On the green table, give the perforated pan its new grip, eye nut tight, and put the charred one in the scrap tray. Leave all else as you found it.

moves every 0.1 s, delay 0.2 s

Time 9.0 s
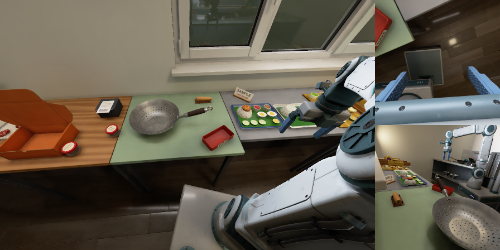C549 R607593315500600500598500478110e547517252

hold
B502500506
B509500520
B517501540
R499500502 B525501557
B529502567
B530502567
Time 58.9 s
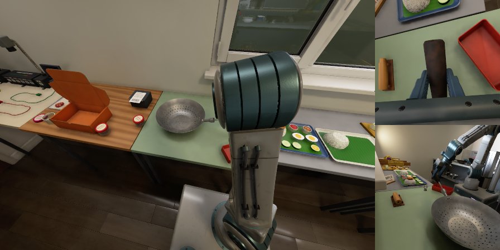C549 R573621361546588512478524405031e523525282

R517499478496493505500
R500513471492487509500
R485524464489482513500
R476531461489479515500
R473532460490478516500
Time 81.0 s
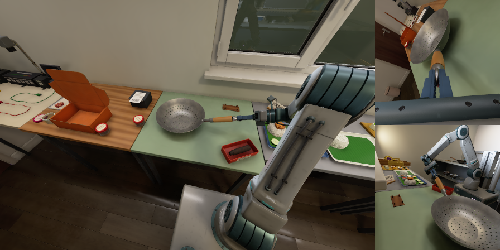C549 R569620361414541530551574545006e575536298

R498502501450523517500
R498502501450523517500
R498502501450523517500
R498501500450523517500e492503507
R498501500450523517500
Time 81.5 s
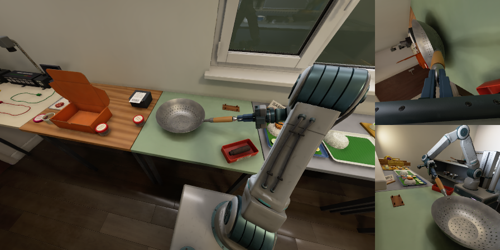C549 R569620361414541530525586455006e572536301

R498502500450523517500
R498502500450523517500
R498501500450523517500
R497501500450523517500
R497501500450523517500
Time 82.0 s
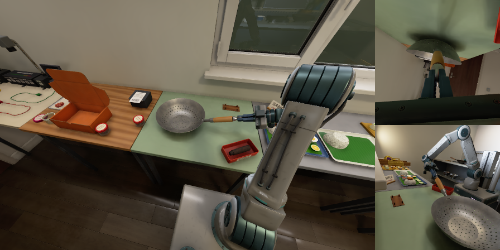C549 R569620361414541530478522405006e569537303

R498501500450523517500e492503507
R497501501450523517500
R498501501450523517500
R498501500450523517500
R498501500450523517500
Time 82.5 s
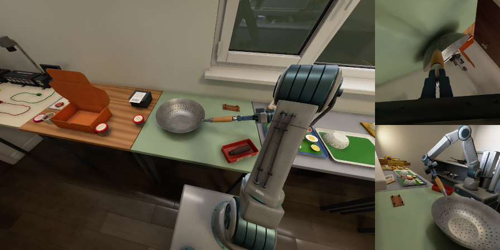C549 R569620361414541530450439438006e566538305

R498501500450523517500
R498501501450523517500e491503507
R498500501450523517500
R498500501450523517500
R498501501453522516500
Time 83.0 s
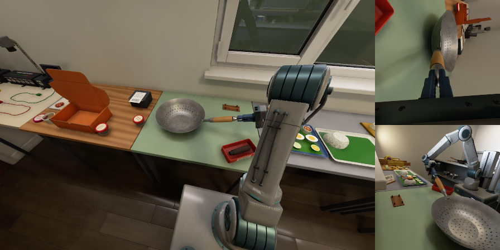C549 R569620361414541530466409526006e563539308

R498501501469514510500
R498501501486506504500
hold
hold
R498502500500500500538
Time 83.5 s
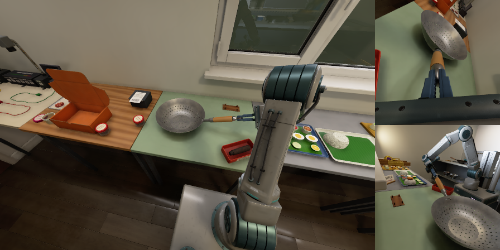C549 R569619361414541530494433574006e561539309

hold
hold
hold
R501499500503499499500
R501499500520491493500
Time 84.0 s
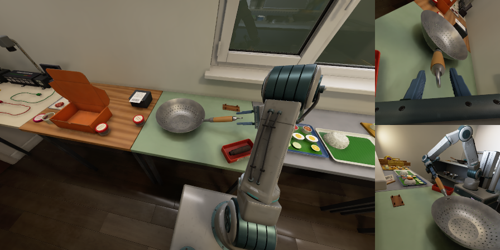C549 R569620361414541530494433574044e561539309

R500500500539482487500
R500500500550476483500e504498497
R501500500552476482500
R500500500553476482500
R500500500553476482500
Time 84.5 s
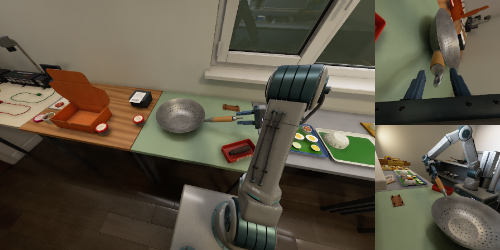C549 R569620361414541530466410526044e563539308

R501499500552475482500
R501500500552475482500
R501500500553475482500e505499497
R500500500553476483500
R500500500552476482500
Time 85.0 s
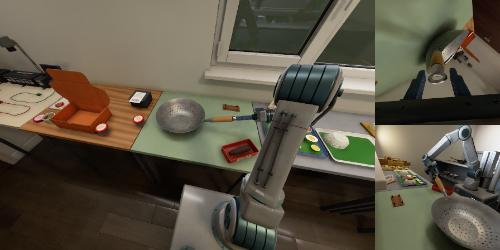C549 R569620361414541530450444434044e566538305

R500500500552476482500
R501499500553475482500
R500500500553475482500
R501500500553475482500e504499497
R500500500552475482500
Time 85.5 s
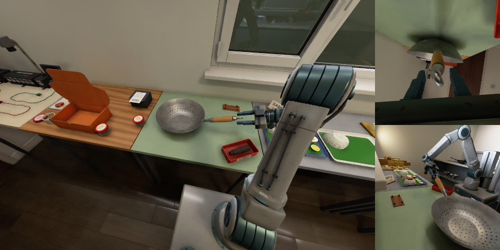C549 R569620361414541530484534407044e569537303

R500500500552475482500
R500500500553476482500
R501499499553476483500
R500499500552476482500
R501500500552475482500
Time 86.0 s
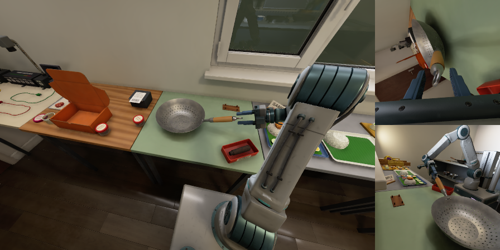C549 R569620361414541530533590473044e572536301

R500500500553475482500e504500497
R501500500553475482500
R500500500553476482500
R500500500553476482500
R500500500552476482500
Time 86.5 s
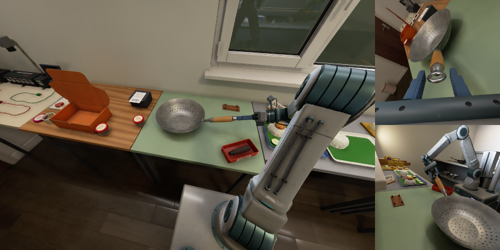C549 R569620361414541530550557566044e575536298

R500500500552476482500
R501499499549477483500
R501500500533485489500
hold
R499500500502499499500
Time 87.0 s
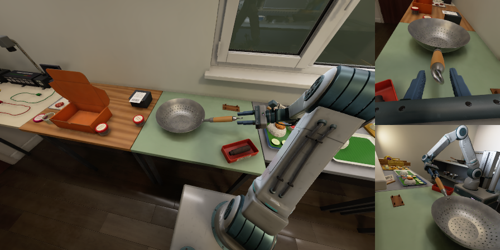C549 R570620361414541530518470594044e578535295

R500500500500500500460
R500500500500500500460
R500500500500500500466
hold
hold
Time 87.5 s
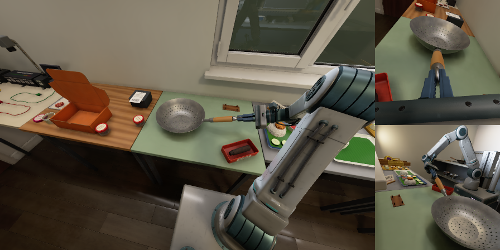C549 R569620361414541530515465592006e579536295

hold
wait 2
R500500500480509507500e495501505
R500500500460519514500
R500500500448524518500
R500500500448524518500
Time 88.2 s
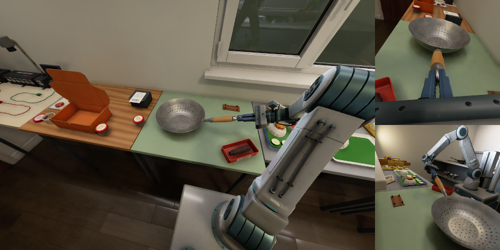C549 R569620361414541530524482595006e578535295

R500500500448525518500
R500500500447525518500
R500500500447525518500
R501500501447525518500e493502507
R501500500448525518500
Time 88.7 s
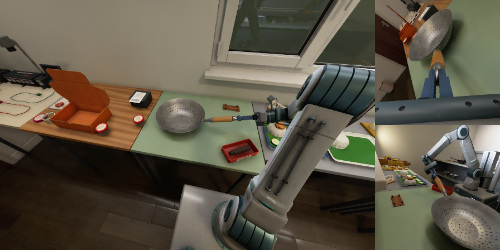C549 R569620361414541530551568553006e575536298

R500500500448525518500
R500501500448525518500
R500500500447525518500
R501500500447525518500
R501500500447525518500e492502507
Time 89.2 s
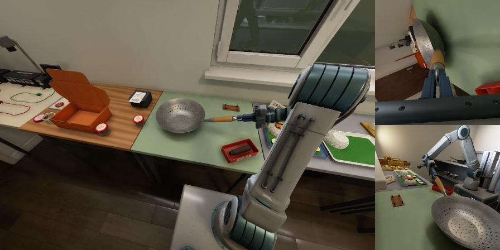C549 R569620361414541530527587458006e572536300

R501501500448524518500
R500500500448524518500
R500500500447525518500
R500500500447525518500
R500500500447524518500
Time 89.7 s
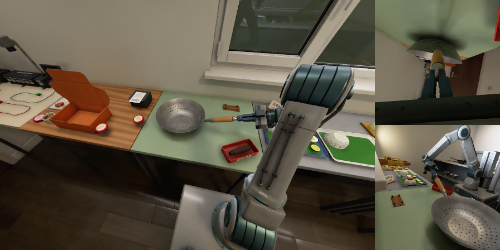C549 R569620361414541530476519405006e569537303

R500500500448524518500e492502507
R500500500447525518500
R500500500447525518500
R501500500447524518500
R500500500448524518500
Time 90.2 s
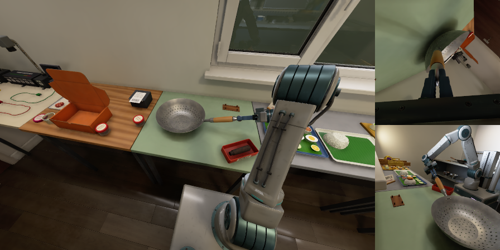C549 R569620361414541530449432447006e566538306

R500500500448524518500
R500500499447525518500e492503506
R500500500447525518500
R501500500451523517538
R501500500468515511500
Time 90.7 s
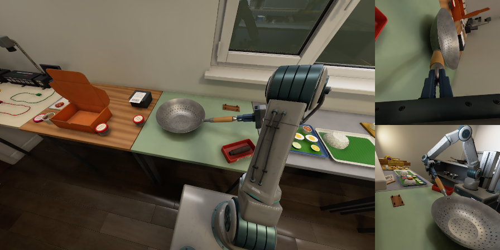C549 R569620361414541530473413542006e563539308

R500500500486506505500
hold
R500500500503498499500
R500500500520491493500
R500500500539482487500
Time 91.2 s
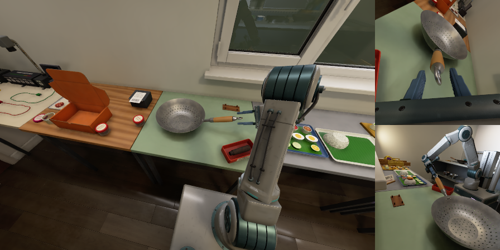C549 R569620361414541530494433574044e561540310

R500500500550477483500e504498496
R500500500553476482500
R499500500553476482500
R500500500553475482500
R501499500553475482500
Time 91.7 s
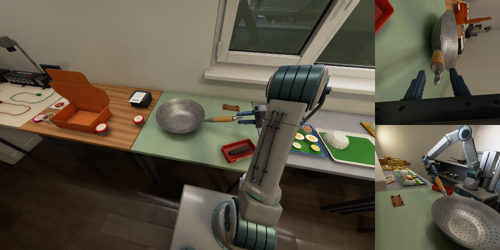C549 R569620361414541530459409507044e563539308

R500499500553475482500
R500500500552476482500e504498496
R500500500552476482500
R500500500552476482500
R500500499553475482500
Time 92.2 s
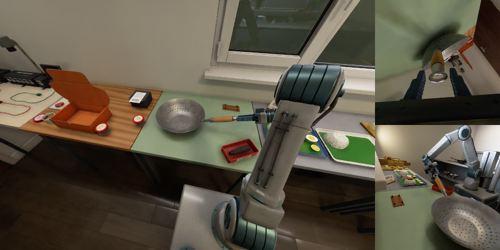C549 R569620361414541530453460421044e566538305

R500500499553475482500
R500500500553475482500
R500500500552475482500e504500497
R500500500552475482500
R499500500552475483500
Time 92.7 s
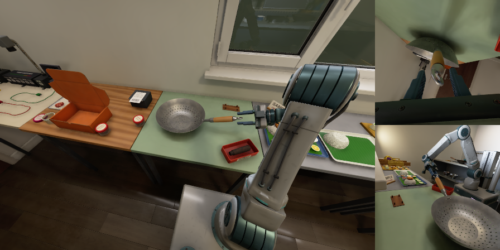C549 R569620361414541530494551414044e570537302

R500499500553476483500
R501500500553476482500
R500500500553476482500
R500500500552475482500e504499497
R500500500552475482500
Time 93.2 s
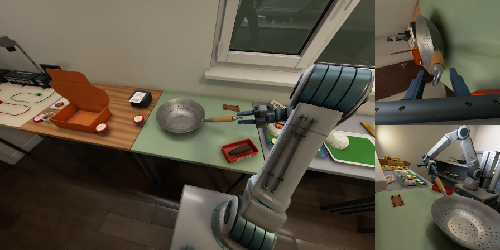C549 R569620361414541530541591493044e573536300

R500500500553476482500
R500500500553476482500
R500500500553476482500
R500500500552476482500
R500500500552475482500
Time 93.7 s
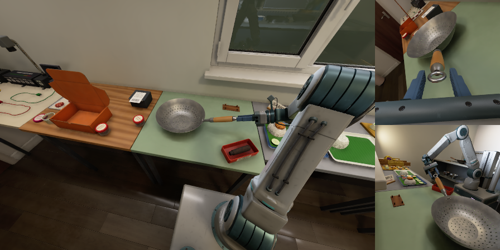C549 R569620361414541530547541579044e575536298

R500500500549477483500e503500497
R500500500533485489500
R499500500514494495500
R500499500503499499500
R500500500500500500460
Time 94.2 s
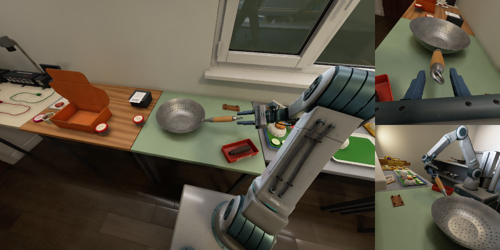C549 R569620361414541530516466593044e578536296

R500500500500500500460
R500500500500500500472
hold
hold
hold
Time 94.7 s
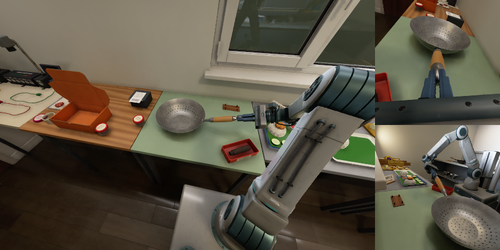C549 R569620361414541530515465592006e578535295

R500499500480510507500
R500499500460519514500
R500499500448524518500
R500500500448524518500
R500500499447525518500
R499499499447525518500e492500506
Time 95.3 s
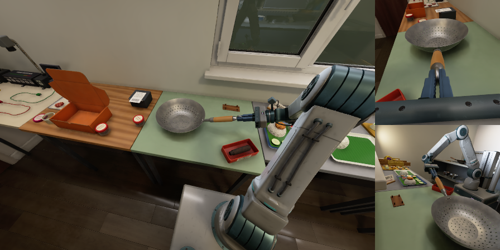C549 R569620361414541530537510593006e577535296

R499499499447525518500
R500499500448524518500
R500500500448524518500
R500499500448524518500
R500500500447525518500
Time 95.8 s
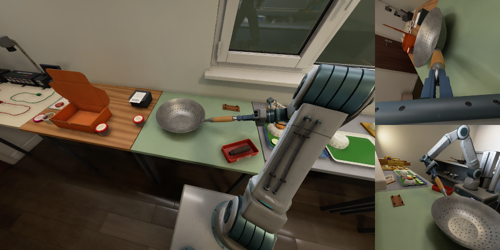C549 R569620361414541530549583526006e573536299

R500500500447525518500e492502507
R500500500447525519500
R500500501447525518500
R500500501447524518500
R500500501448524518500
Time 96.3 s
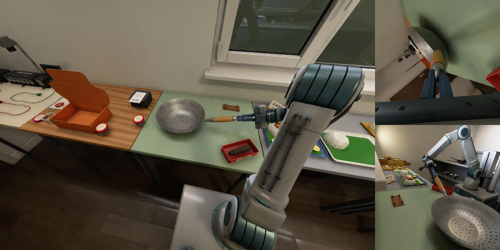C549 R569620361414541530512574434006e570536301

R500500500448525518500
R499500500447525518500e492502506
R500500500447525518500
R500500501448524518500
R500501501448525518500
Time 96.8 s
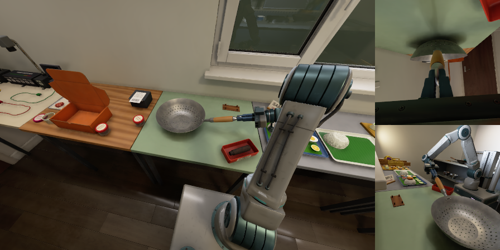C549 R569620362414541530463491407006e567537304

R500501500447525518500
R500501500447525518500e493504507
R500501500447525518500
R500501500448525518500
R500500500448525518500
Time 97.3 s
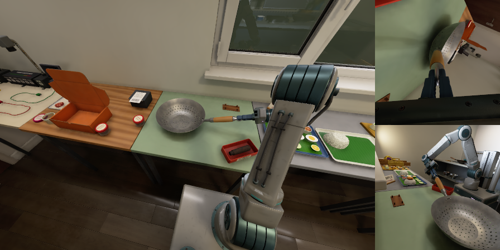C549 R569620362414541530451417473006e564538307

R500500500448524518500
R500500500451523517538e493503507
R500501500467515511500
R499500500486506505500
hold
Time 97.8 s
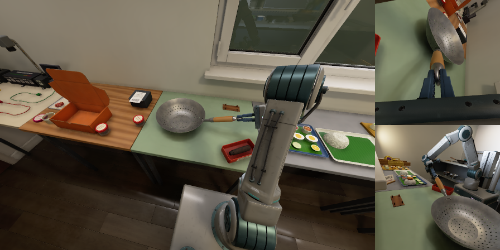C549 R569620362414541530487425564025e561540309

R500500500503499499500
R500500500520491493500
R500500500539482487500
R501499500550476483500
R500500500552475482500
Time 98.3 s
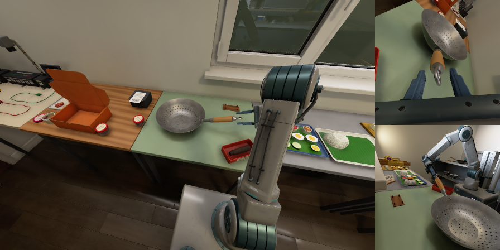C549 R569620362414541530489427567044e561540310

R500500500553476482500e505498496
R500500499553476483500
R500500500553476482500
R500500500553475482500
R500500500553475482500
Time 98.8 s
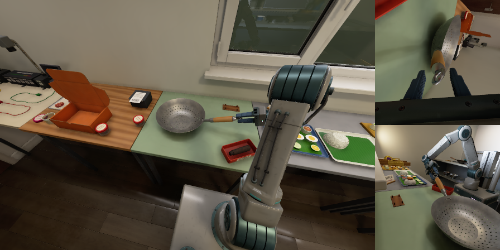C549 R569620362414541530452415477044e564539307

R500500500552475482500
R500499500552476482500e504498496
R500499499553476482500
R500500500553475482500
R500500500552475482500
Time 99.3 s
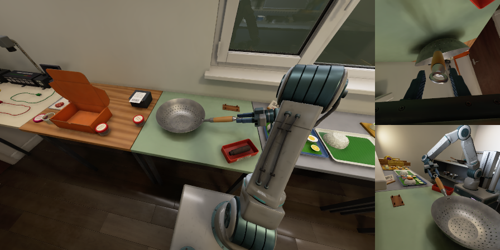C549 R569620362414541530462487408044e567537304

R500500500552475482500
R500500500553476483500
R501500499553476483500
R500500500552476482500e503500496
R500499500552475481500
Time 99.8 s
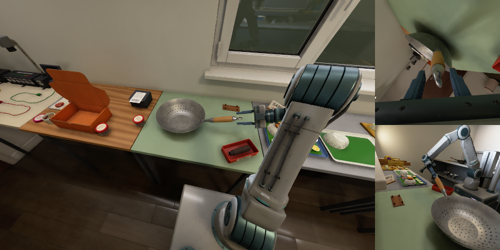C549 R569620362414541530510572431044e571537302

R499500500553475482500
R500500500553475482500
R500500499553476482500
R500500500552476482500
R500500500552476482500
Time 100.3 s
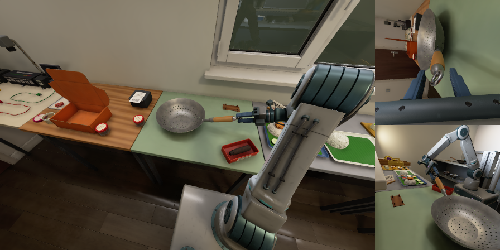C549 R569620362414541530548585523044e573536299

R501500500553475482500e504499498
R500499500553475482500
R500500500553475482500
R500500500549477483500
R500500499532485489500
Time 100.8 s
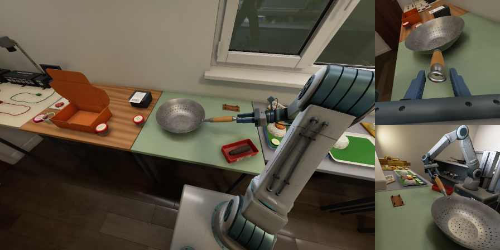C549 R569620361414541530538513592044e576536297

R500499500514494496500
R500500500
R500500500500500500460
R499500500499500500460
R500500500500500500472
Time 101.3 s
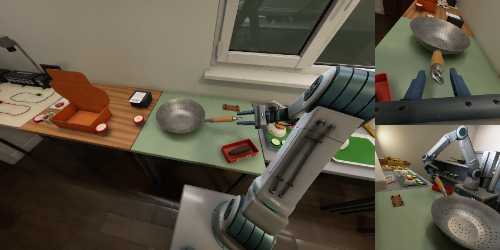C549 R569620361414540530515464592044e578536296

hold
hold
hold
R500500500480510507500
R500500500459519514500
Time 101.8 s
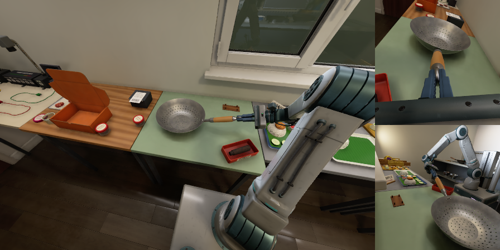C549 R569620361414541530515465592006e578536296

R500500500448524518500
R500500500448524518500
R500500500447524518500e491501506
R500500500447524518500
R500500500447524518500
